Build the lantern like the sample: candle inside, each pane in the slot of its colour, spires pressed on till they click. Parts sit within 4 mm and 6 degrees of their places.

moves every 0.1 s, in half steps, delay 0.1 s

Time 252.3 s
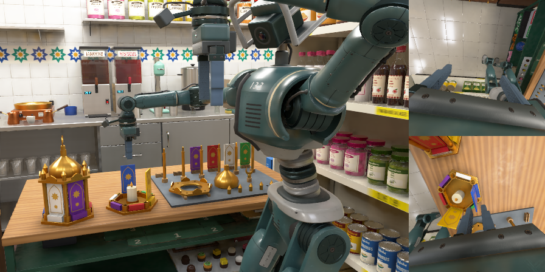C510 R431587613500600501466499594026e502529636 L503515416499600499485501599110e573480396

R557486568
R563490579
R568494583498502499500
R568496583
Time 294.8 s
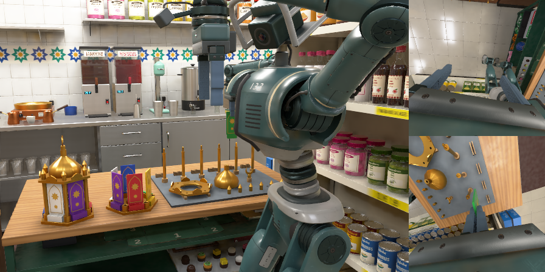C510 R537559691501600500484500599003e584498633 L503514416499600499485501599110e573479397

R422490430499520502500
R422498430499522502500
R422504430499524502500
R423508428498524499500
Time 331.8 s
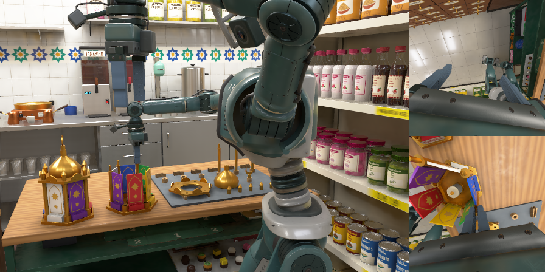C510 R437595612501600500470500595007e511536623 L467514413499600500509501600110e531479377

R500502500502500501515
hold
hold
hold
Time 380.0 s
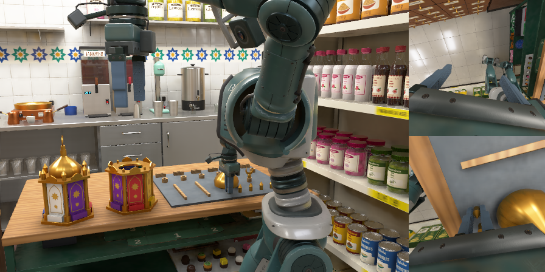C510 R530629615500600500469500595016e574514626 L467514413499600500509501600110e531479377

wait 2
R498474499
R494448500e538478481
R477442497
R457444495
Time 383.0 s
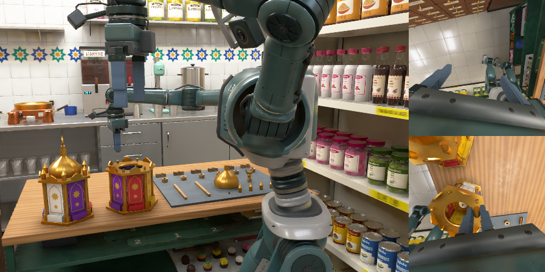C510 R418581605501600501462499592016e493531611 L467514413499600500509501600110e531479377

hold
hold
R503512499
R503522499498500499500
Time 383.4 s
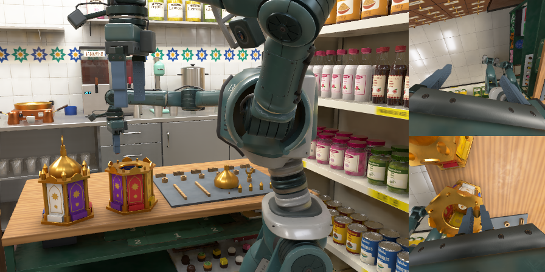C510 R418582605500600501462499592016e493531611 L467514413499600500509501600110e531479377

R501524498
R501522498
R500520500
R499518502
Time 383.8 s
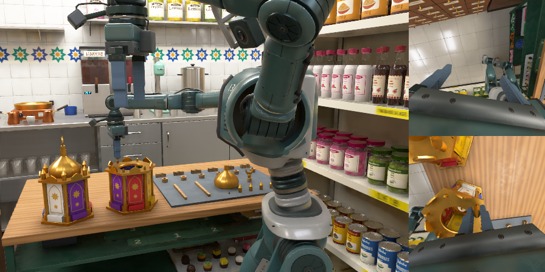C510 R418588605501600500462500592016e493534611 L467514413499600500509501600110e531479378

R500518500e498500499
R500516500
R500508500
R502504501
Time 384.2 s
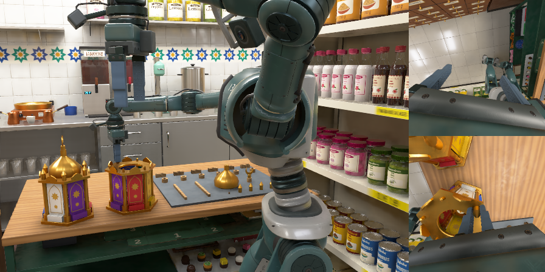C510 R418591605501600500462500592016e493534611 L467514413499600500509501600110e531479377

hold
hold
R500502500501500498510
hold
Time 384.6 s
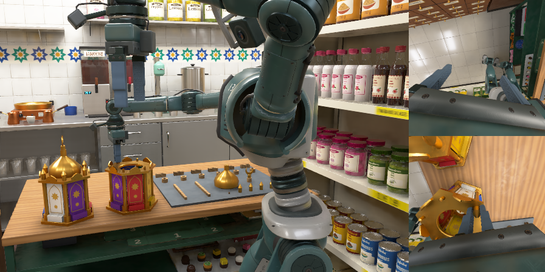C510 R418591605501600500462500592016e493534611 L467514413499600500509501600110e531479377

R500500500500500500500
hold
R500500500
hold
hold
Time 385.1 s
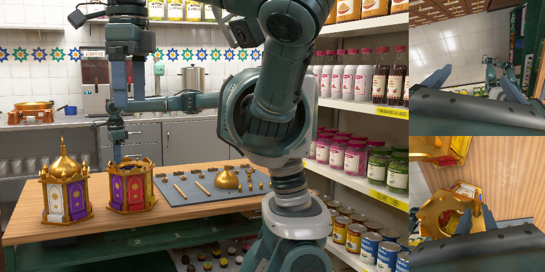C510 R418591605501600500462500592026e493534611 L467514413499600500509501600110e531479377

hold
R500482500
R500462500
R500452500
R500450500
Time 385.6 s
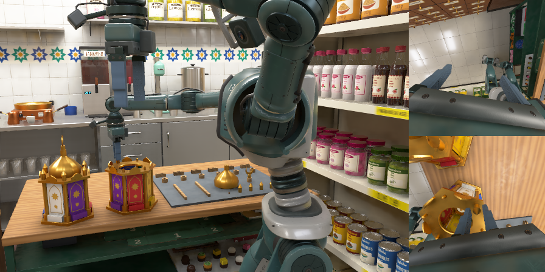C510 R418587605501600500462500592026e493533611 L467514413499600500509501600110e531479377

R500458500
R500470500
R500486500
hold
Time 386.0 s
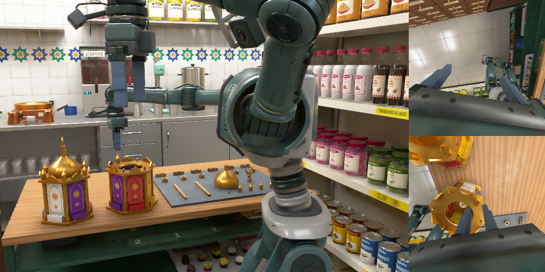C510 R419578605501600500462500593026e493530611 L467514413499600500509501600110e531479377

hold
R500500500
hold
B501502497
B504507490
B508515479
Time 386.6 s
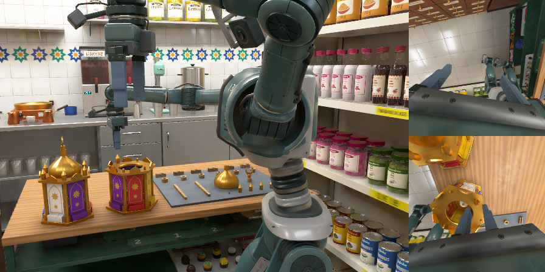C510 R419578605501600500462500593026e493529611 L467514414499600499510501600110e530479377

B513522469
B516527461
B517529457
B518530456
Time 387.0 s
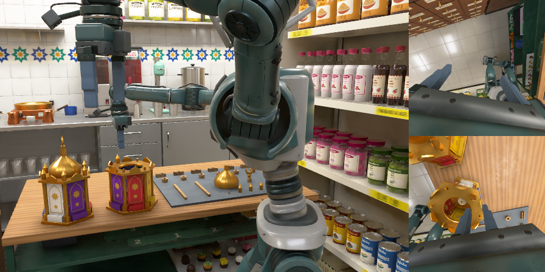C510 R424578609501600500472500596026e499529606 L451514413499600500520501598110e507479370

B517528459
B514524465
B510518473
B507512483
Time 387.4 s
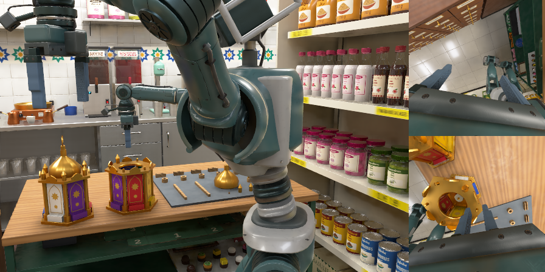C510 R429578613501600500484500599026e504529601 L434515415499600500532500595110e486479366

hold
R500500500
hold
hold
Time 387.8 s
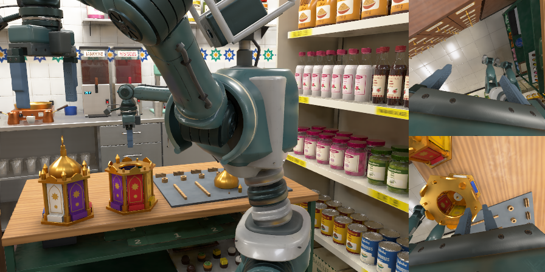C510 R430578613501600500486500599026e504529601 L431514415499600500534500594110e483479365

hold
R502500501
R517502500
R536506502500500500508
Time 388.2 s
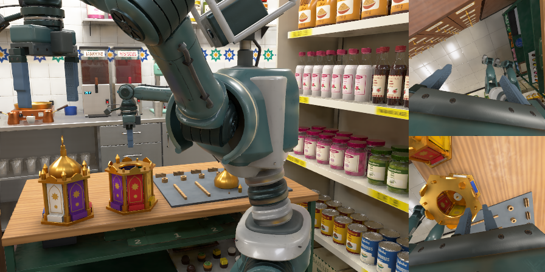C510 R431578613501600500486500599026e504529601 L431514416499600500533501594110e483479365

R557514503500498500500
R574522504
R587530505500498500500
R594534503498496499500
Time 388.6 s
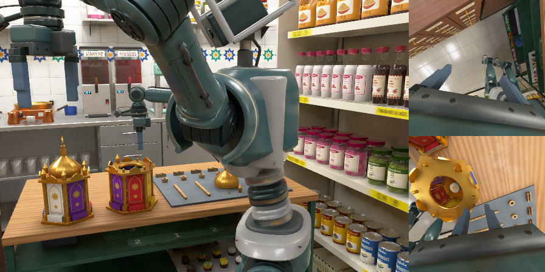C510 R442581614501600501485499599034e517531606 L431514416499600500534500594110e483479365

R595534504498496499500
R595534504500496500500
R595534504500494500500
R595536504498494499500
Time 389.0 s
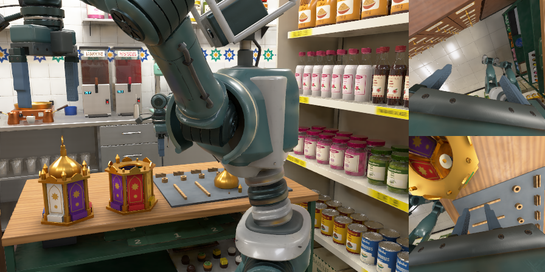C510 R463588615500600501482499598034e539532610 L431514416499600500533500594110e483479365

R595536506498496499500
R595536506500494500500
R595536504500494500500
R595536504498496499500
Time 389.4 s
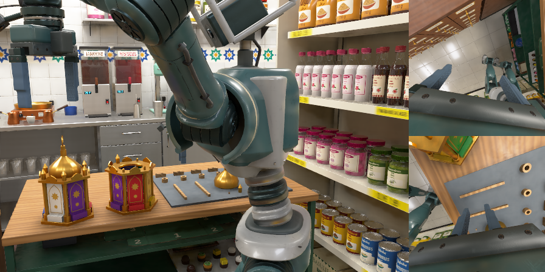C510 R485597616500600501478499597034e558528609 L431514416499600500533500594110e483479365

R595536506498496499500
R595534506500494500500e567470473
R595534504500494500500
R594536503500496500500
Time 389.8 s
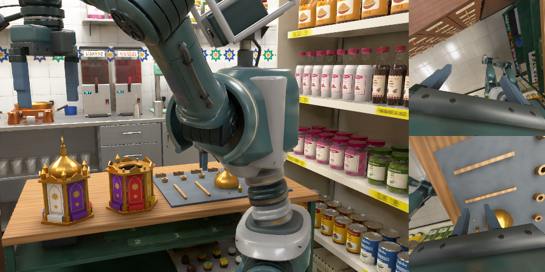C510 R506605617500600500474500596034e574521603 L431514416499600500533501594110e483479365

R595536504500496500500
R593534505500496500500
R587532505
R578530503500498500500e526484478
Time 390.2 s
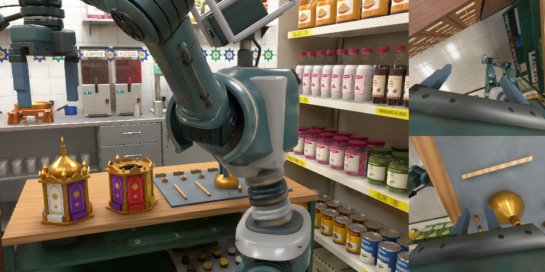C510 R527613618500600500470500595034e584514597 L431514416499600500533501594110e483479365

R561524503e519492484
R542516504
R521508502
hold
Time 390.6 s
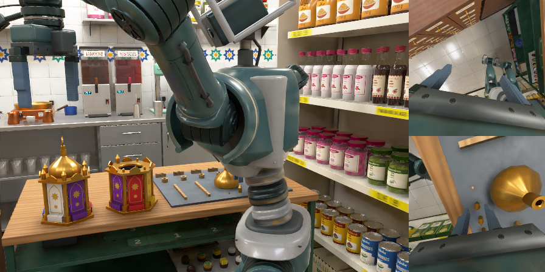C510 R541618618499600500469500595034e589511593 L431514416499600500534501594110e483479365

R500500500
hold
R500502500
R502510501
R502522501501500498500
R501528503
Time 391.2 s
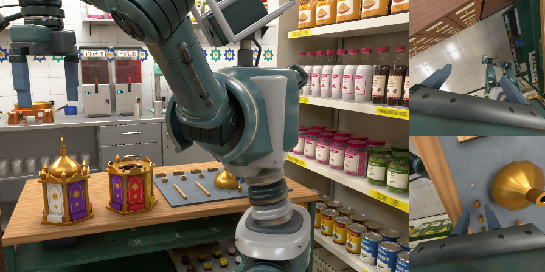C510 R542619618500600500469500595034e589511593 L431514415499600500534501594110e483479365

R500528500
R500526500
R500524500
R500520500
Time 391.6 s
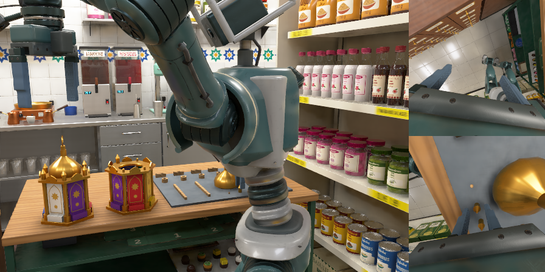C510 R542626619501600500469500595034e585513596 L431514416499600500534501594110e483479365

R498516499
R500508500
hold
hold
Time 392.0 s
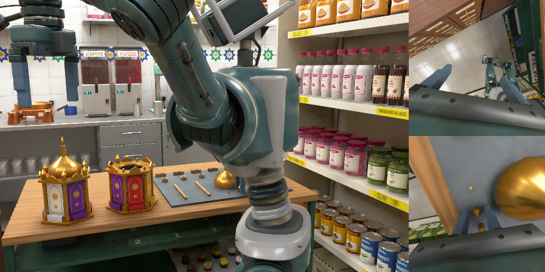C510 R542629619501600500469500595034e583515598 L431514416499600500533501594110e483479365

R500500500500500500466
hold
hold
hold
hold
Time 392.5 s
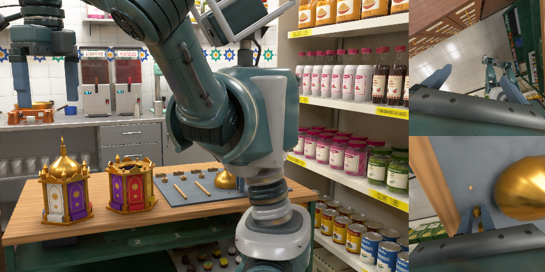C510 R542629619501600500469500595017e583515598 L431514416499600500534501594110e483479365

hold
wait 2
R498474499
R493448497
R475442492500502500500
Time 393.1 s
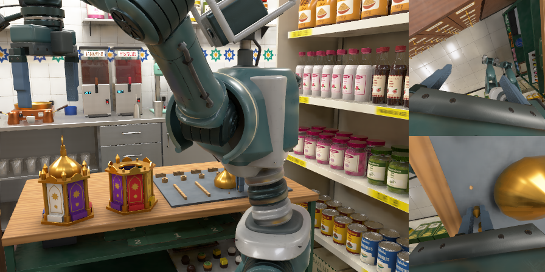C510 R541625619501600500469500595016e586512596 L431514416499600500534501594110e483479365

R451446487500506500500e512500492
R431448485498510499500
R415450481500514500500
R408454476500518500500
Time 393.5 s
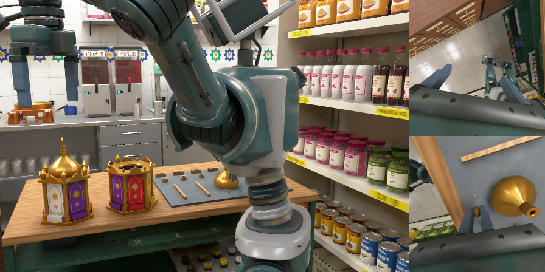C510 R529613616501600500475500597016e585513596 L431514416499600500533501594110e483479365

R405454475500520500500
R403456474500522500500
R403460474500524500500
R402462476499526502500
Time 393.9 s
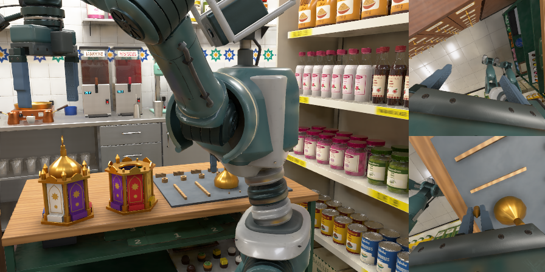C510 R511604611501600500489500599016e578518601 L431514416499600500533501594110e483479365

R402462476499528502500
R402462476500530500500
R402462476500530500500
R400464475500530500500
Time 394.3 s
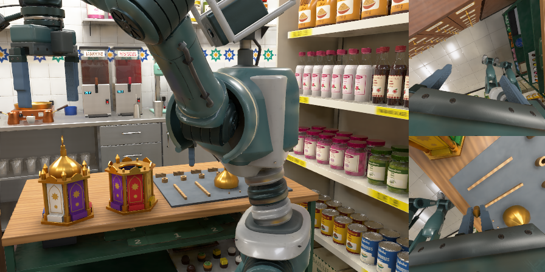C510 R489595605501600500510500599016e563526608 L431514416499600500534501594110e483479365

R400464475500530500500
R400466475500530500500
R401468473500530500500e397510498
R401468473500530500500
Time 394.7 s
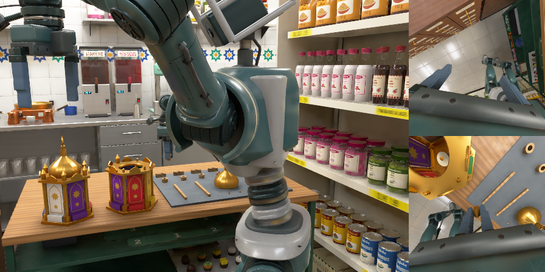C510 R467587600501600500533500594016e541532610 L431514416499600500534501594110e483479365

R400468475502528501500
R398472474501526503500
R398474474499524502500
R398480474500522500500
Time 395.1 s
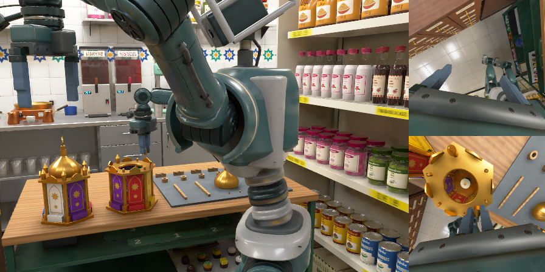C510 R442579593501600499555500584016e512533604 L431514416499600500533501594110e483479365

R400488475502520501500
R410498477502516501500
R426510481501510503500
R451524489501506503500
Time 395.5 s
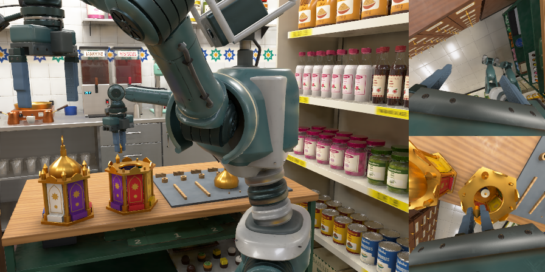C510 R421577587501600499566500575016e493532593 L431514415499600500533501594110e483479365

R472532495e478506480
R488522497e490504492
Re498498499
hold
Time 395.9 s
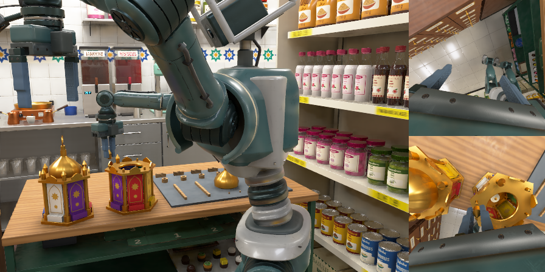C510 R415582586501600500567500574016e490533590 L431514416499600500533501594110e483479365

R501500503
hold
R501512503
R502522501499500497500
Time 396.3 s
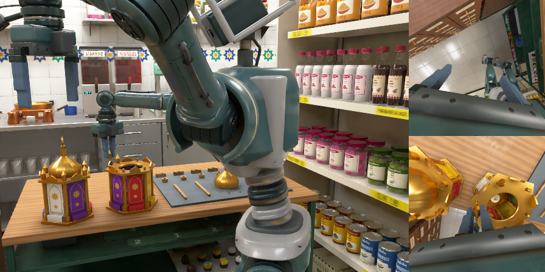C510 R415582586500600500567500574016e490532590 L431514416499600500533501594110e483479365

R500524500
R498524499
R500522500
R500518500
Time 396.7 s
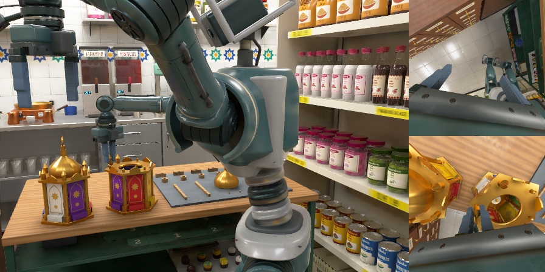C510 R415587586502600499567499574016e490535590 L431514416499600500534501594110e483479365

R500516500
R500516500
R500510500
hold
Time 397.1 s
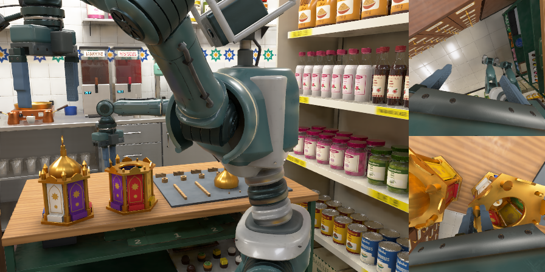C510 R415591586502600499567499574016e490537589 L431514416499600500533501594110e483479365

hold
R500502500500500500510
hold
hold
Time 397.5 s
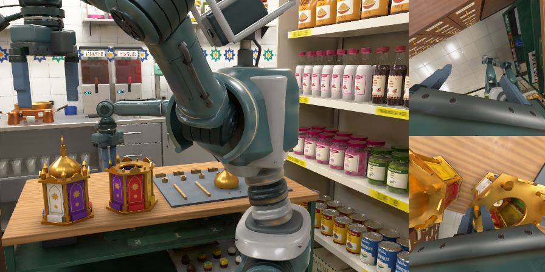C510 R415591586501600499567500574024e490537589 L431514416499600500533501594110e483479365

hold
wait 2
R500472500
R502442501
R506430502
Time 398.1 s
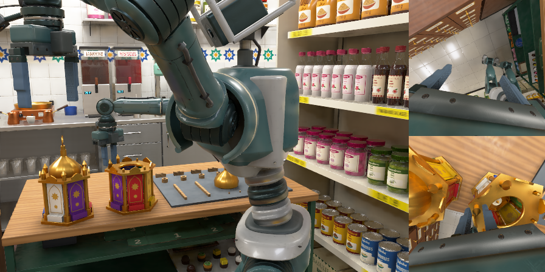C510 R415585586501600499567500574026e490534590 L431514416499600500533501594110e483479365

R512434503500500500508
R531458508500498500500
R552486515500494500500e551496540
R574506521500490500500e570500550
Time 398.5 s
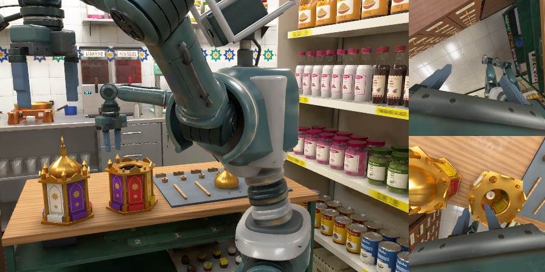C510 R420576587501600500566500575034e493531593 L431514415499600500533500594110e483479365

R588514522498486499500
R596520524498484499500
R597524526500482500500
R599526527500478500500
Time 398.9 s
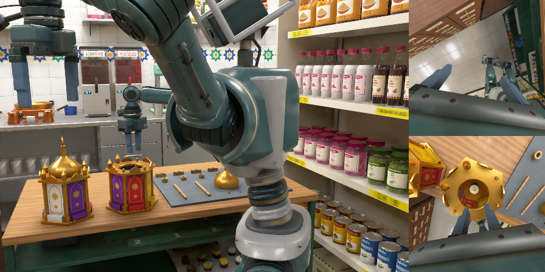C510 R443580594500600500556500583034e517533606 L431514416499600500533500594110e483479365

R597526526501476498500
R597528526499476497500
R597528526498476499500
R598528524500476500500
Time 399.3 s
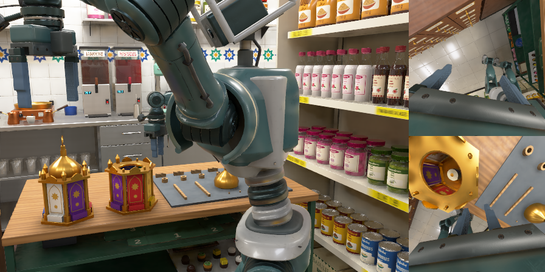C510 R465586599501600500539500592034e539532610 L431514416499600500533500594110e483479365

R596530524500474500500
R595530525500472500500
R595530525500472500500
R595530525498474499500
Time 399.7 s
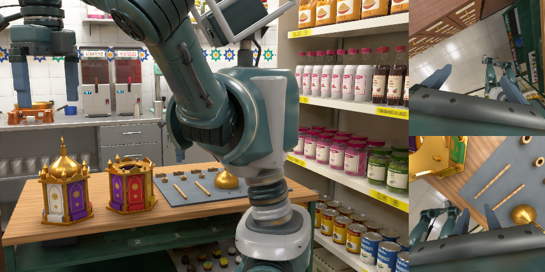C510 R484592604500600500522499598034e555529609 L431514416499600500533500594110e483479365

R597530526499474497500
R597532526500474500500
R595532525500474500500e572468466
R595532525500476500500
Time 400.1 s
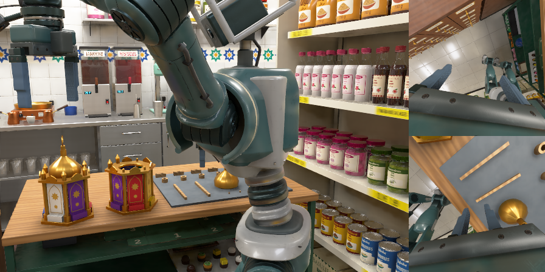C510 R508600611501600500499500600034e578519602 L431514416499600500534501594110e483479365

R595532525500476500500
R597532526500478500500
R595532525500480500500
R594534525501480498500
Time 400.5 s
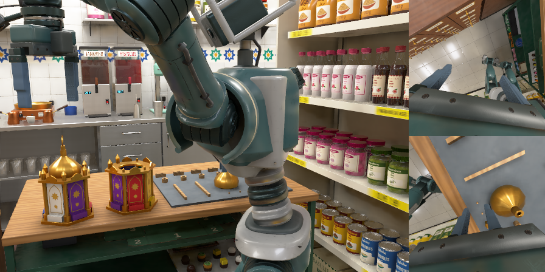C510 R527606616500600500484500599034e586513595 L431514416499600500533501594110e483479365

R594534525500482500500
R588534522500486500500e522490478
R578534521500490500500e514498486
R556530516500492500500e507502494
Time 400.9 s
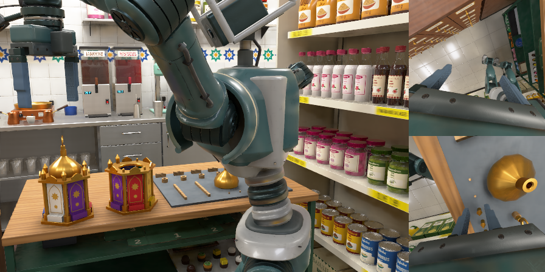C510 R546614621500600500472500596034e592509590 L431514415499600500533500594110e483479365

R539524511e503506499
R519514506
hold
hold
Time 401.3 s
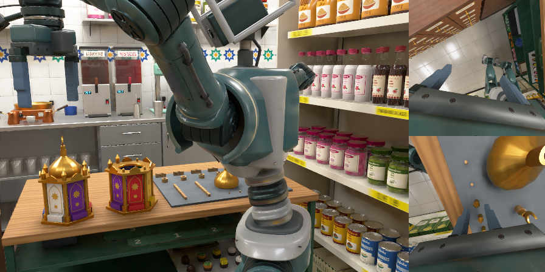C510 R554619623500600500470501595034e593509589 L431514416499600500533501594110e483479365

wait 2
R498512499500498500500
R499522497
R501526498
R500528500
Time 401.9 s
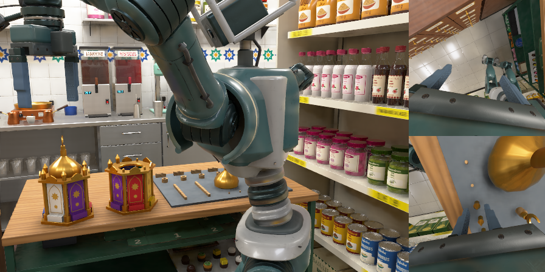C510 R553621622500600499469501595034e592510590 L431514416499600500533501594110e483479365

R500528500
R500524500
R500520500
R499514502
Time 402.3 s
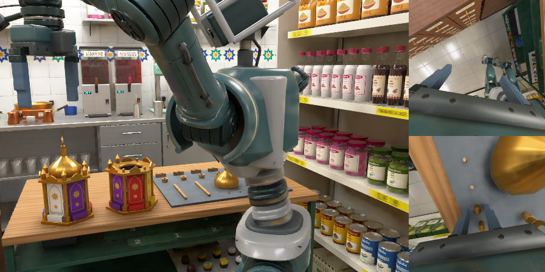C510 R553627622500600499469501595034e589513593 L431514416499600500534501594110e483479365

R500508500
hold
hold
R500500500500500500466
hold
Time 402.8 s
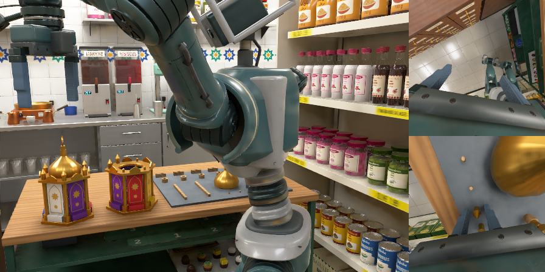C510 R553629622500600499469501595034e588514594 L431514416499600500533501594110e483479365

hold
hold
hold
hold
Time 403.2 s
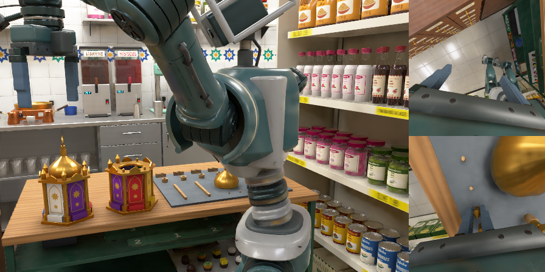C510 R553629622500600499469501595016e588514594 L431514416499600500534501594110e483479365

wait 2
R500472500
R496446500
R482448497
R461460495
